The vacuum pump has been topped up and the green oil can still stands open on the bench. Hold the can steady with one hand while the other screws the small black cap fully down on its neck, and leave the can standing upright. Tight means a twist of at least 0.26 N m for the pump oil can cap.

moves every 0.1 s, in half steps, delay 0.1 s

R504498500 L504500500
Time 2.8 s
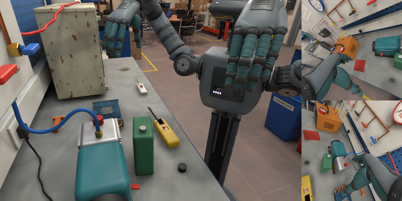C529 R484536397500600500451500413096t515488623i521606624m504606625r487607622l472604602e503517478 L544534339500600500549500587096t515512623i521394624m504394625r487393622l472396602e616515357

Rm500498500
Ri498500500m500481499r500489501l500498501
Ri496500500m500456485r500458494l502476507
Ri495500500m502444462r502436467l506446496
R504500502i496500500m502457456r503447447l507438468
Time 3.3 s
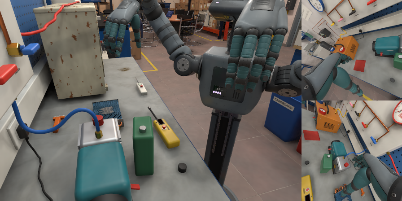C529 R484536397500600500451500413087t515488623i518605624m504574619r487580621l473591608e503517478 L544534339500600500549500587096t515512623i521394624m504394625r487393622l472396602e616515357

Rm502480467r502475452l504460454
hold
Rm500498493l501500485
Rm500500495r500500498l501500497
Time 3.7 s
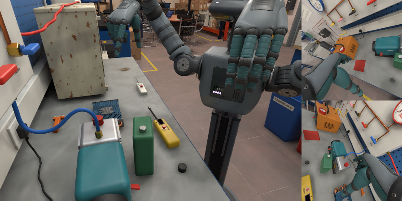C529 R484536397500600500451500413071t515488623i515605624m506543579r490540569l478539566e503517478 L544534339500600500549500587096t515512623i521394624m504394625r487393622l472396602e616515357

Rl501500498 Lt500501499i500498499
Rr500500499l500501497 Lt500508497i500491496m500495498r500498499
Lt499515492i500484491m500490494r500492495l499495497
Rl500500498 Lt501520487i500478485m500481487r500485490l499489492
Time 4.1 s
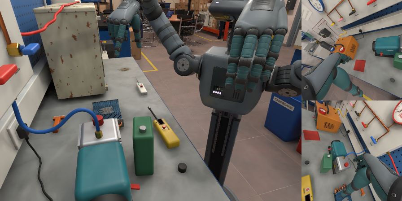C529 R484536397500600500451500413071t515488623i515605624m506543574r490540566l478539561e503517478 L544534339500600500549500587096t515516622i521392623m504391624r487392621l472396602e616516357

Lt502518486m500481486r500482488l498482484
Lt499510491i500489489r500488491l499486487
Lt499506495m500493494r500492494
Lt499502497r500494495l499496495
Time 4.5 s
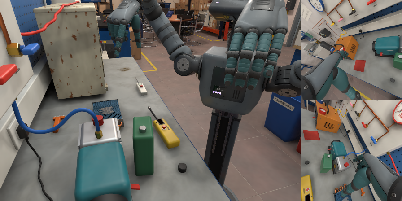C529 R484536397500600500451500413071t515488623i515605624m506544574r490540566l478539560e503517478 L544534339500600500549500587096t515536608i521372609m504371610r487374609l470379588e616515357

Ll499497496
R502500502
R497500506498502500500
R493502511496504498500
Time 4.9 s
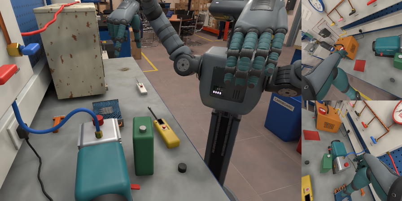C529 R483536397500600500451500413071t515488623i515605624m506544574r490540566l478539560e503517478 L544534339500600500549500587096t515537606i521370607m504370608r487369605l470377586e616515357

R486506518495504495500
R479510526493506491500
R472514531491508489500
R470520531489506489500
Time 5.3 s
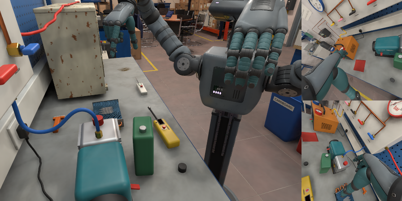C529 R479538402506600495447499415071t515488623i515605624m506544574r490540566l478539560e501521482 L544534339500600500549500587096t515537606i521370607m504370608r487369605l470377585e616515357

R472530529488506486500
R475536525488504482500
R478542517490502481500
R483550506490498481500
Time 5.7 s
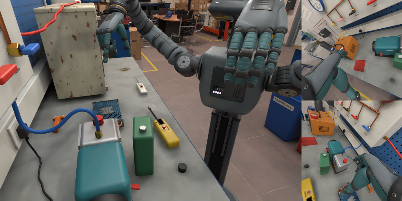C529 R473545407518597485444497417071t515488623i515605624m506544574r490540566l478539560e495534488 L544534339500600500549500587096t515537606i521370607m504370608r487369605l470377585e617516357

R491554493490494483500e458578495
R503554478490490483500e456578481
R514552463492486485500e456574466
R528548451495480487500e455568454
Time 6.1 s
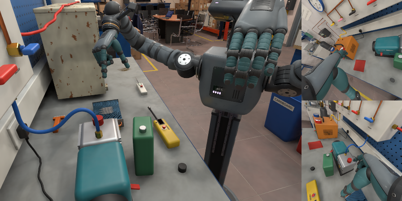C529 R472557404532592479449498414071t515488623i515605624m506544574r490540566l478539560e486551487 L544534339500600500549500587096t515537606i521370607m504370608r487369605l470377585e617516357

R541540441497476492500e457558438
R552532434497472496500e461552427
R563522431498470500500e466538417 Le498498500
R573512430499470506500e470522412
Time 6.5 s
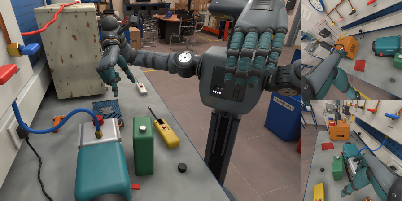C529 R481566390542589484466498406071t515488623i515605624m506544574r490540566l478539560e477564474 L544534339500600500549500587096t515537606i521370607m504370608r487369605l470377585e617515357

R583504431500468514500e477508407 Le496498502
R586500438500470516500e485494410 L504498502e496500503
R583496448500472520500e492484414 Le494506499
R582494456499474522500e500478417
